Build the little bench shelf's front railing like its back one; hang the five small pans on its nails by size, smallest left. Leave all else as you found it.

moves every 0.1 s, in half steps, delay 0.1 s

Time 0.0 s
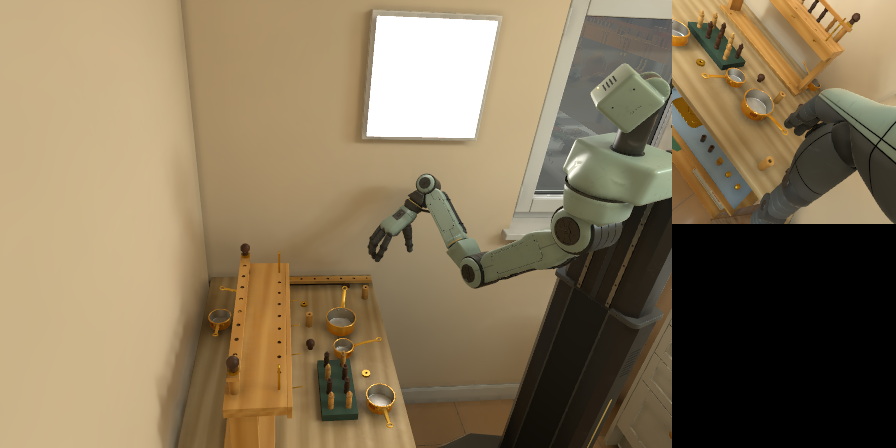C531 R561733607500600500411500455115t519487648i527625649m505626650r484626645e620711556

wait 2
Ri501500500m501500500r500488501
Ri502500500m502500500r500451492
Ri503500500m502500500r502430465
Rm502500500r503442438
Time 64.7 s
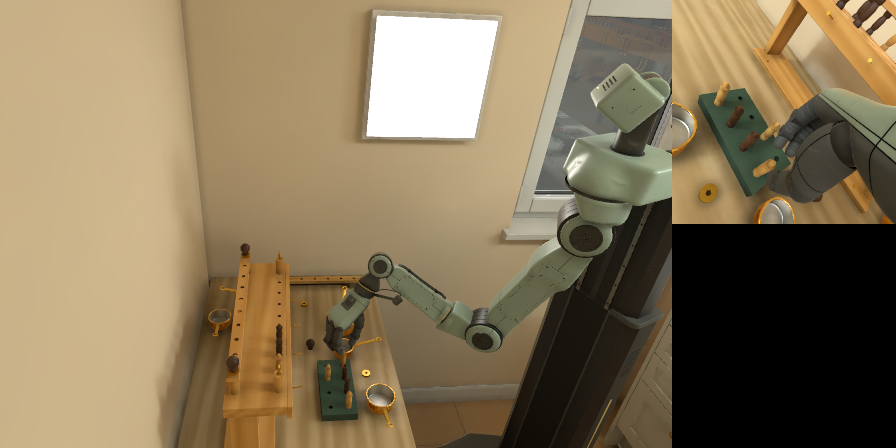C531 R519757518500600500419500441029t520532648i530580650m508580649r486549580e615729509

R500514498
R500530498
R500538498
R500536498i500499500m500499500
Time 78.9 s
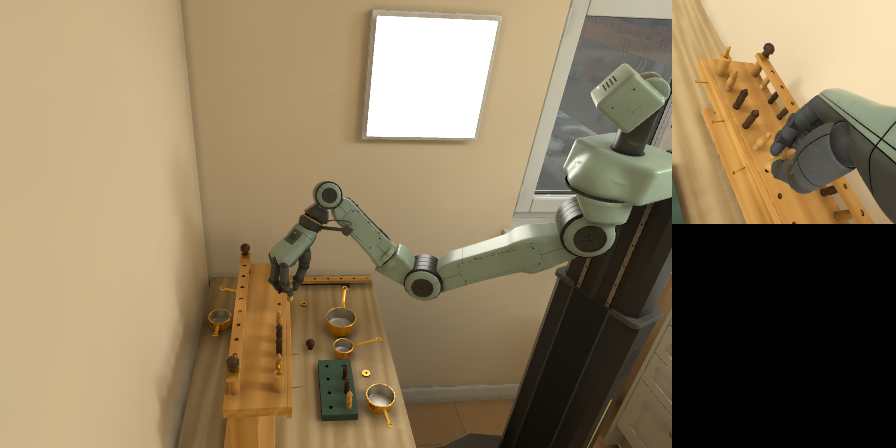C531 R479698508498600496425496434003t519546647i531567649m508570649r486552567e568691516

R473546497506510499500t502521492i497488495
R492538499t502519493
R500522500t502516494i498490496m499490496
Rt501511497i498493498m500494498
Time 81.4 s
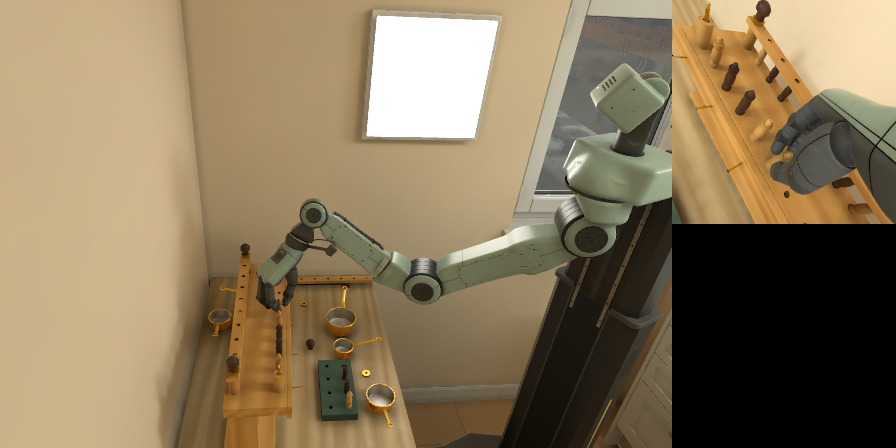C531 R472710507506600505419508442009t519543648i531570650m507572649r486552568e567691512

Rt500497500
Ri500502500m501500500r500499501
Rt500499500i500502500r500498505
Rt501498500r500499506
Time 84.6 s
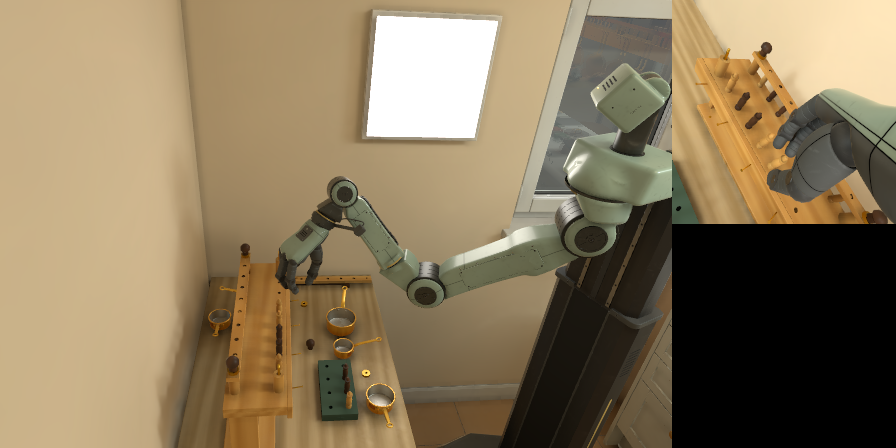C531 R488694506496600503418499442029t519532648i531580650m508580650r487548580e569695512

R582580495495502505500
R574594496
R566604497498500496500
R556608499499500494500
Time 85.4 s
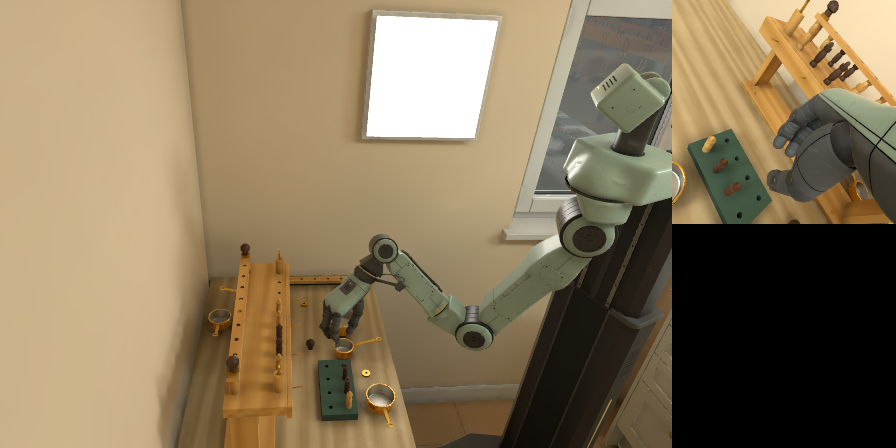C531 R516736505497600499418497443029t519532648i531580650m508580650r487548580e607726507

R520592501
R510572501500498498500
R504552499
R502532500
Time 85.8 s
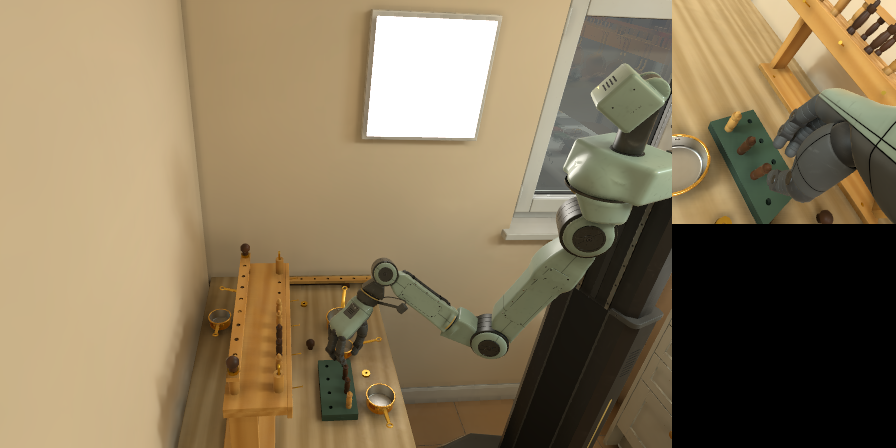C531 R520753505500600500419500442029t519532648i531580650m508580650r487548580e617731505

R500514500
hold
hold
R500512500
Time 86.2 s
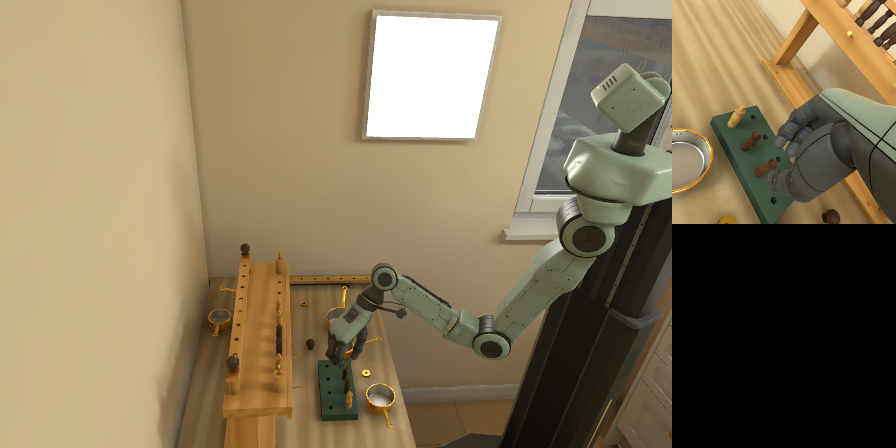C531 R520758505500600500419500441029t519532648i531580650m508580650r487548580e619731504

R500528498
R500534498
R500534500t500502500i500498500m500498500
R500532500t500505500i500495500m500494500
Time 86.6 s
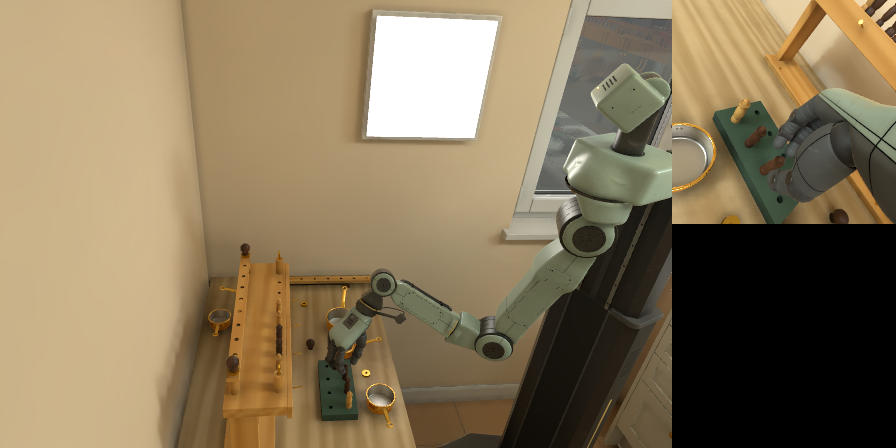C531 R520764505500600500419500441029t519532648i531580650m508580650r487548580e620732504

R500526500t500509500i500492500m500491500
R500512500t500510500i500490500m500494500
R500504500t500504500i500495500m500494500
Rt500504500i499496500m500496500
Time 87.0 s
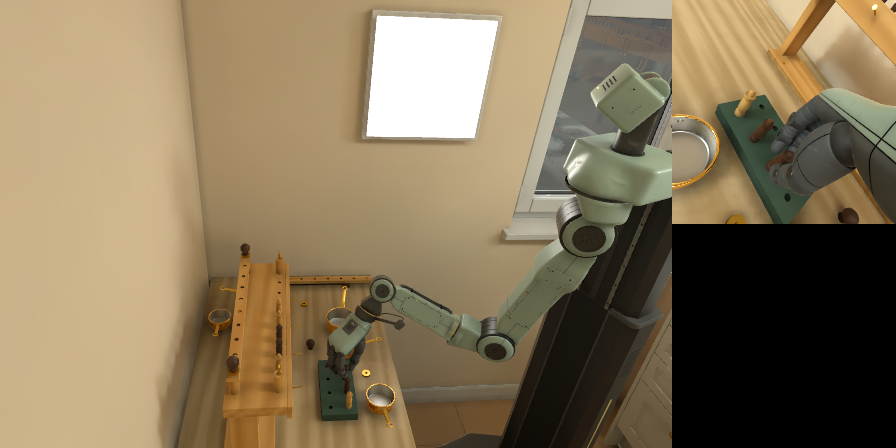C531 R520768505500600500419500441013t519540649i531572650m508572650r487548580e621732503

Rt501505498i499497499m500497498
Rt502515495i498493497m500494496r500500497
Rt502516494i499493497m500493496r500500496
Rt502515495i499492497
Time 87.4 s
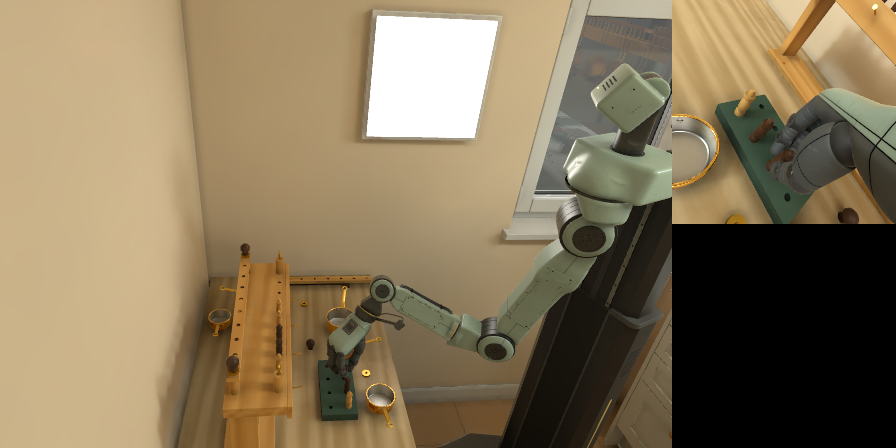C531 R520768505500600500419500441006t520544648i530569649m508569649r487548578e622732503

Rt501515495m499493497r500500496
Rt501516495i498491497m499492497
Rr500500497
R500496500t502515495r500501497
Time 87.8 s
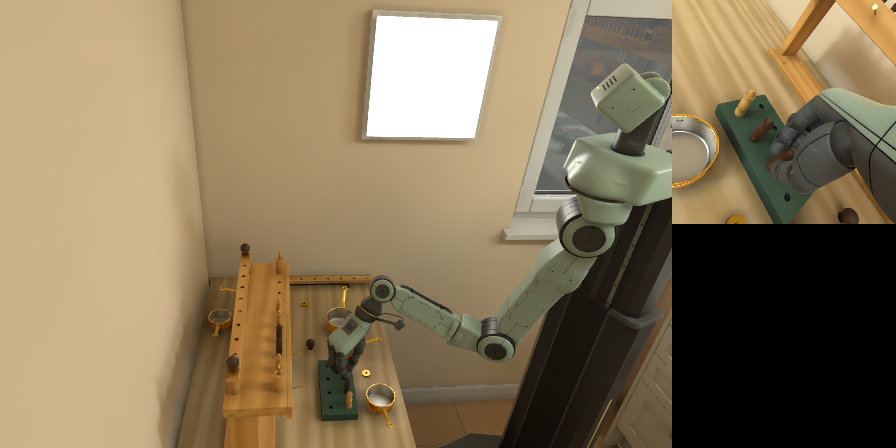C531 R520768505500600500419500441005t519545648i531568649m508569649r487548574e622732503

R500480500t502513496i498493498r500501497
R500460500t501512496m500493497r500501497
R496438501m500494497r500501497
R490420501t501511497i499494498m500494498
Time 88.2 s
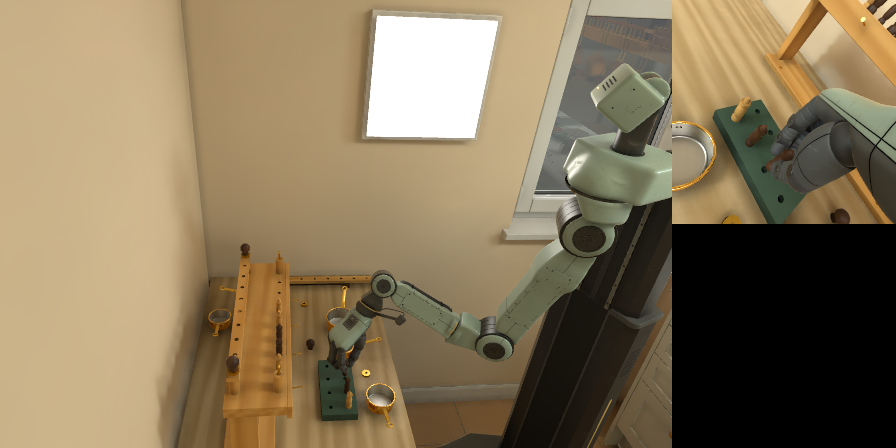C531 R520762505500600500419500442005t519545648i530568650m508569649r487550570e621732503

R478404505500500502500t501511496r500501498
R467394508501498506500t501512495i499493497m500494497r499502499
R457392512503498508500t501510497i499494498m500495498
R451394512505498507500t501511497
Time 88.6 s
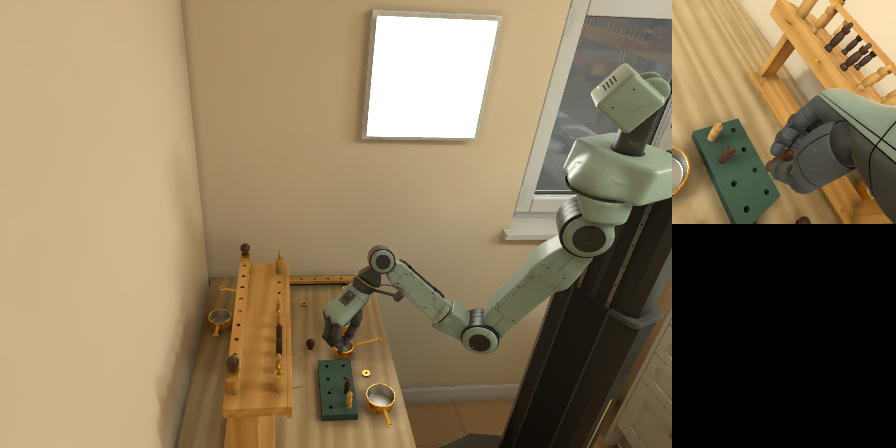C531 R514740506496600501419497441005t519544648i531568649m508569649r486551567e611728506

R447394513507498507500m500495498
R444396515507502509500
R438400516507508507500t501510497
R434404517507512505500t501509497i499495498
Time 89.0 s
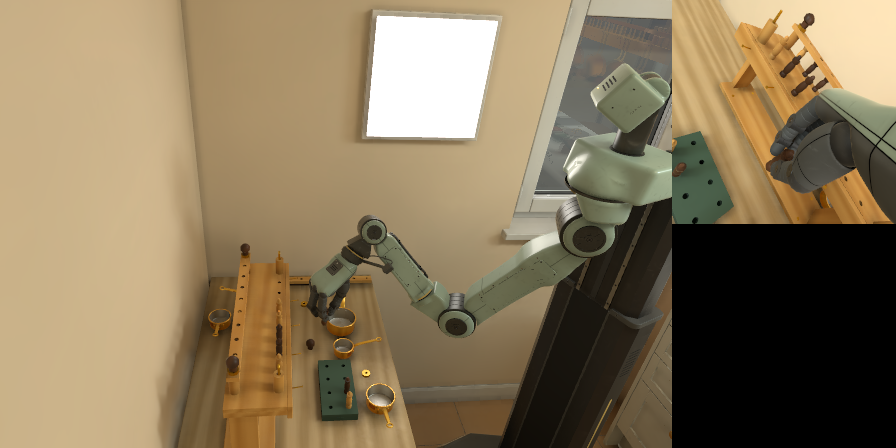C531 R502717510490599506419495441005t519544648i531568650m508569650r486552567e594718511

R424410520502522504500m500495498
R416424523498534500500
R412454523491544495500
R415484525487550492500t501511496
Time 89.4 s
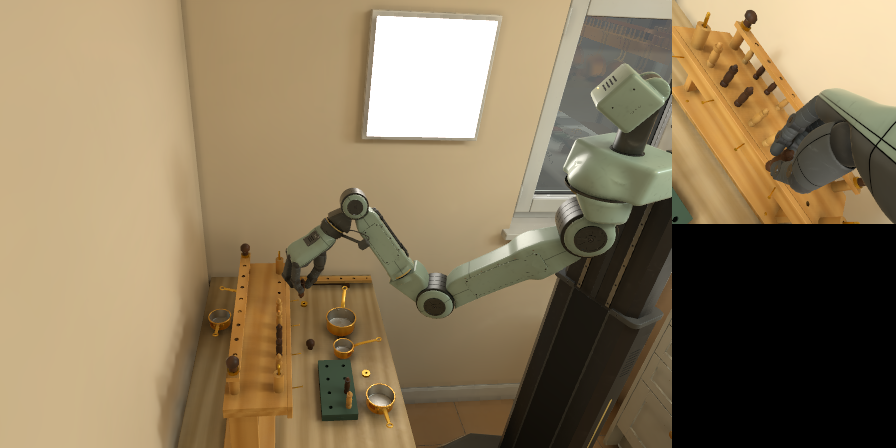C531 R484699515492599508409496459005t519544648i531568649m508569650r486552567e577704513

R430516523489546491500t501513496i498494498m500494497
R450536517491536495500t501514496i498493498m499493497
R475544509496522499500t501515495i498492497
R495540505498508500500
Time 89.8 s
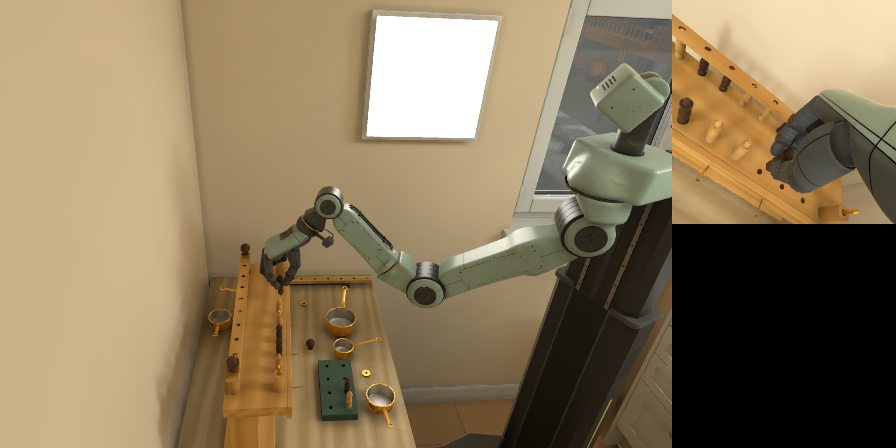C531 R471702519500600500401500488005t519545648i531568650m508569650r486552567e569694512

R502526500t501511496i499494497m500494497
Rt501508497i499496498m501495498
hold
Rt501510497i499495499m500495498
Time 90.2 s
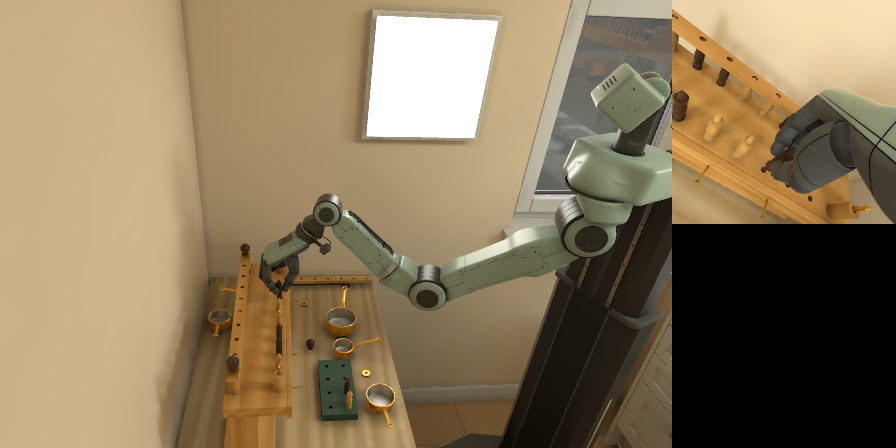C531 R471707519500600500400500490005t519544648i531568649m508569650r486552567e571697512

Rt501512496i499494498m499494497
hold
R500506502500500502500
R502516502501500506500
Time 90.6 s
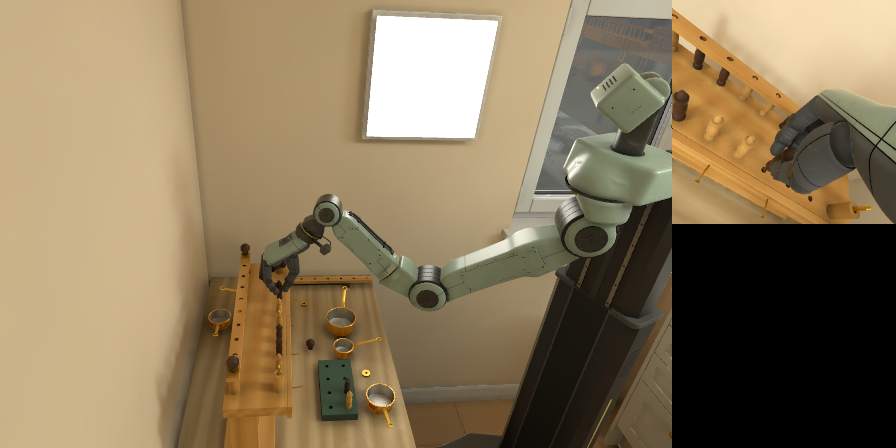C531 R471707519500600500401500490005t519544648i531568649m507569649r486552567e571697512

R502522502499500508500t501512496
R502522500
R500518500
R500516500
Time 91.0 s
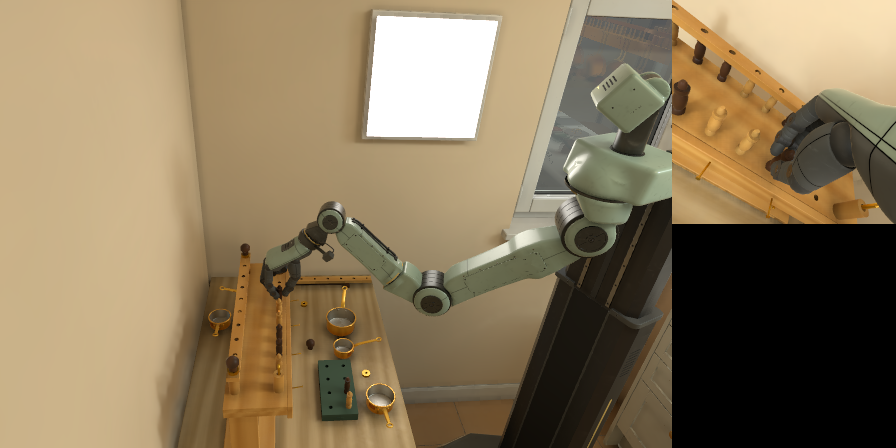C531 R471711519496600500401496490005t519544648i531568649m507569649r486552567e574701512

R500516500t501515495i498493498m500493497
R500514500t502518494i498491497m500491496
Rt502520492i498490496m500490495
Rt502520493m500490496
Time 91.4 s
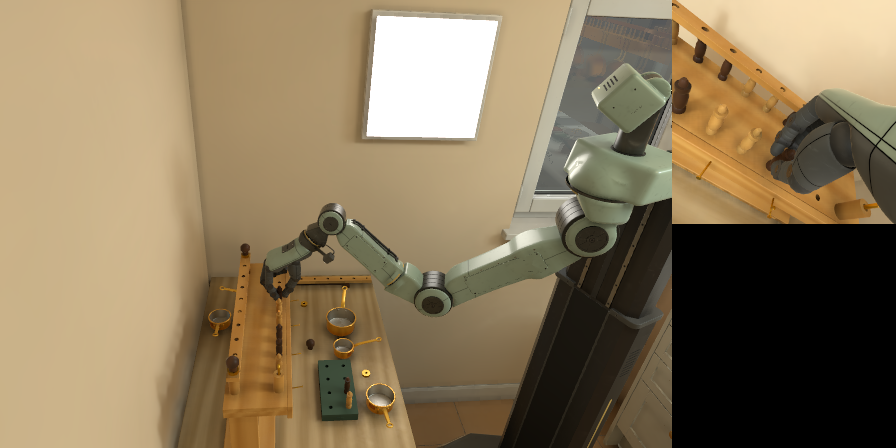C531 R471712519495600500401495490004t519545648i531568649m508569649r486552567e575701511

Rt502519493
R500508500t501510497i499495499m500495498
R500506500t500499500i500500501m499500500
R498502500501500494500i500501500
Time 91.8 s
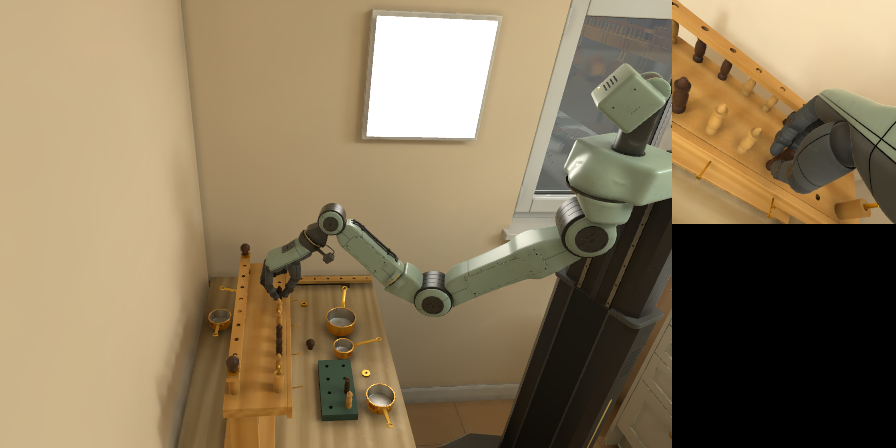C531 R471712519495600500401495490005t519545648i531568650m508570649r486552567e575701511

R496500499502500486500m500501500
R496490499501500480500t500500499i499501500
R494476499501500480500t500499500i500501500m501502500
R496472499502500484500t500497500i500503500m500503500
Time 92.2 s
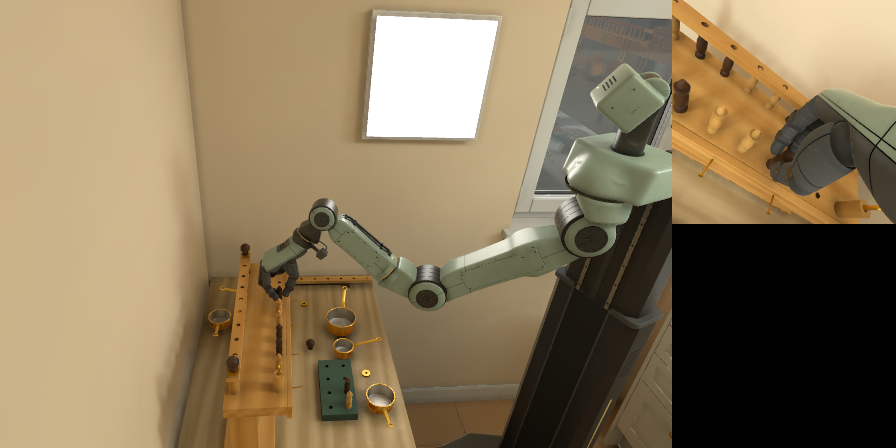C531 R471712519505600500401505490008t519543648i531569650m508571650r486552567e570696512

Ri500503499m500503499
R500496500
Ri500502500r500498503
Rt500499501i500502501m500500501r501497507
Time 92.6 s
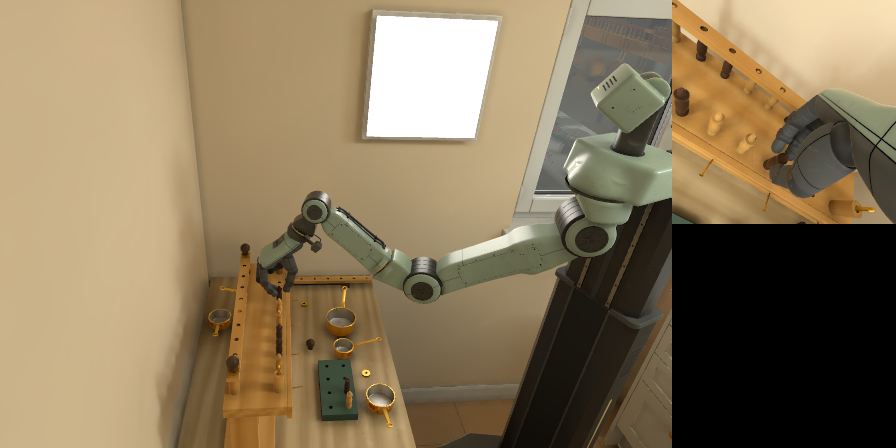C531 R471708519512599501401512490014t519540648i531572649m508574649r486552567e566690512

R500490500t500501501i500499501m500499501r501497512
R502474500t500503501i499496501m500497501
R502472500t501504500i499495500m500496500
R500482500t500504500i500495500m500495500
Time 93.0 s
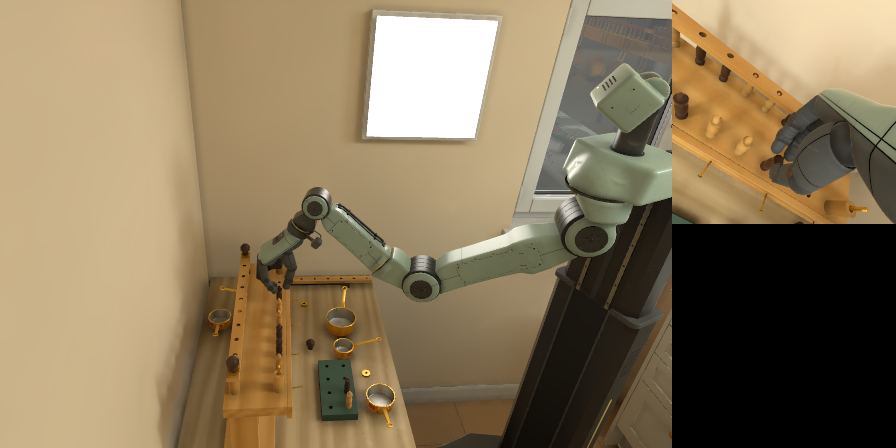C531 R471704519512599501401512490011t519541649i531571650m508573650r487548579e565689512

Rt500503499i500498499m500499499
Rt501510497i499494498m500496498r500500497
Rt500499500i500499500m501500500r499500500
Rt501505499i500497500m500497500r500500499
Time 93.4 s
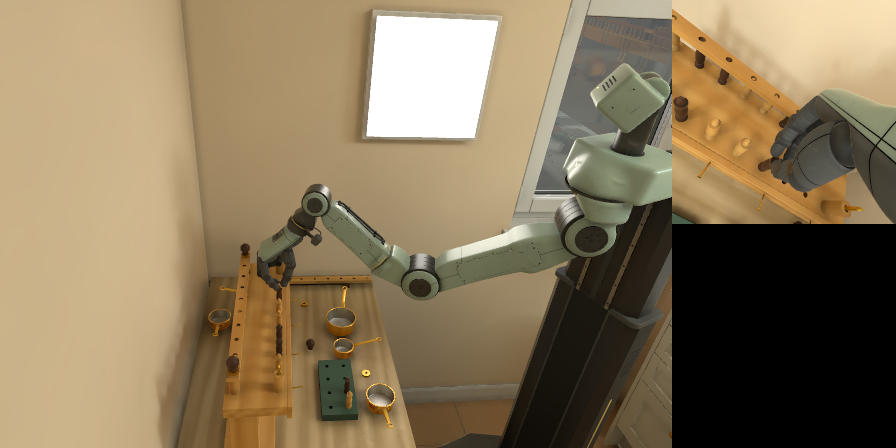C531 R471703519512599501401512490000t520549647i530565649m508568648r487548578e565688512

R502506500t501510496i499495498m500495498r500500497
R502514500t502515495i498493497m499493497
R500520500t499494502i501504501m500502501r500500502
R500520500i501504501
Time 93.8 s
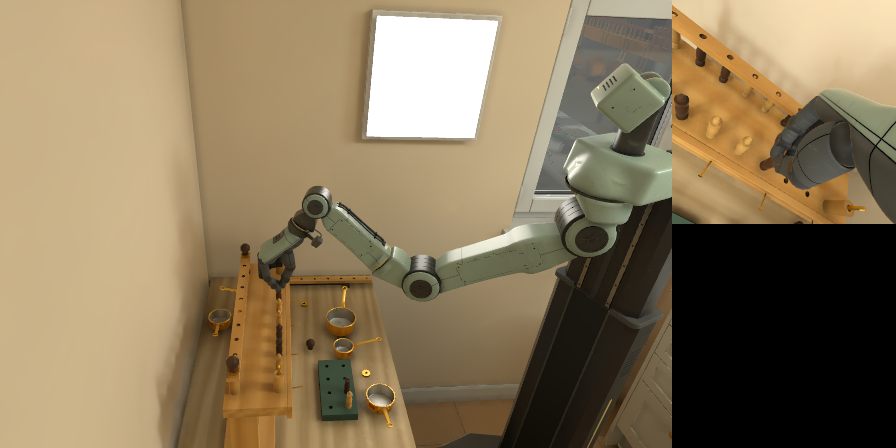C531 R471705519512599501401512490000t520555645i530563648m508563647r487548576e565689512

R502520500t500495502i501502501m500503502r500500502
Rt500496501i501504501m501503502r500500501
Ri501505502m501504503
Ri501507503
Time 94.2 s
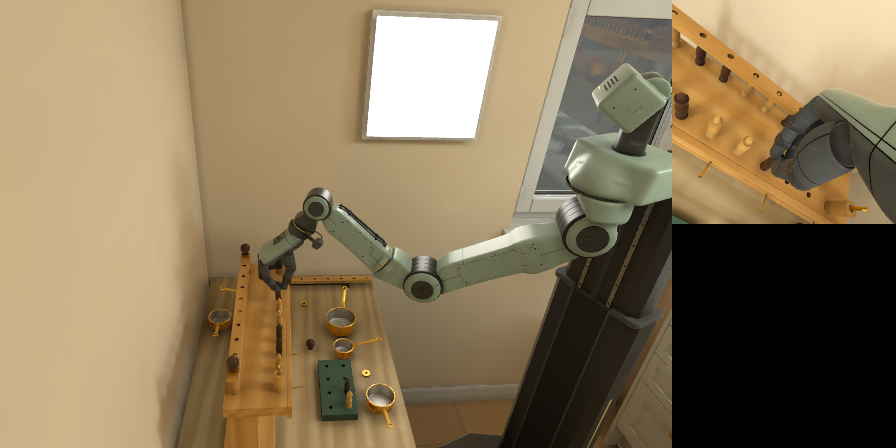C531 R471705519511599501401511490000t519547648i530563648m508564648r487548579e566690512

Rm501505504
R500508500i501508503m501506503
R500492500
R500470498502498500500t500497500i500511502m500509502
